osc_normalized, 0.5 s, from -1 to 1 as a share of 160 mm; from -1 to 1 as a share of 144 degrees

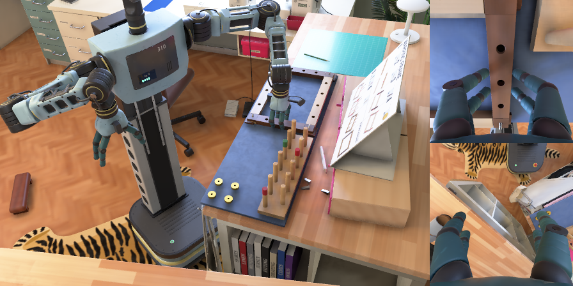R 402 -301 1217, 0 0 -100, 0 100 0, 112, tips 19 -66 131, 19 66 131, -19 66 131, -19 -66 131. L 423 324 956, 0 0 -100, 48 -88 0, 37, tips 19 26 130, 19 -27 131, -19 -27 131, -19 26 131. Base. Camera 1314 -574 2049, -61 40 -69, 62 78 -9

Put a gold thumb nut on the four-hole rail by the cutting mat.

[0.000, 0.000, 0.000, 0.000, 0.000, 0.000, -1.00, 0.000, 0.000, 0.000, 0.000, 0.000, 0.000, 0.000, 0.000, 0.000, 0.000, 0.000, 0.000, 0.055, -0.285, 0.152, 0.000, 0.000, 0.185, 0.27, 0.000, 0.006, 0.000, 0.000, 0.006, -0.003, 0.000, -0.002, 0.000, 0.000, 0.004, 0.000, 0.000, 0.000, 0.000]
